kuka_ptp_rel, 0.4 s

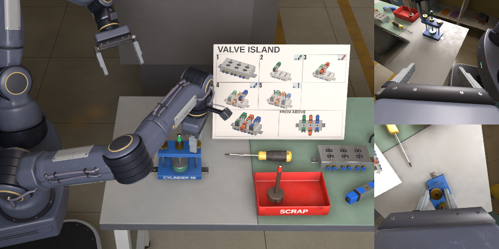R joints 19 59 64 74 -66 91 -101, 557 -129 918, 0 0 -100, -57 -83 0, 37. L joints 22 11 1 109 33 65 59, 410 210 979, 16 -74 -65, -98 -16 -6, 110. Torso joints 452. Base. Camera 245 -1216 2037, 19 71 -68, 97 -26 0

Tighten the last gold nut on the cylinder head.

R: PTP_REL {A1 0.82, A2 1.81, A3 3.07, A4 0.03, A5 -2.57, A6 1.88, A7 -31.21}
R: GRIP(0.2)
L: PTP_REL {A1 0.03, A2 0.05, A3 -0.01, A4 0.05, A5 0.02, A6 -0.06, A7 -0.09}
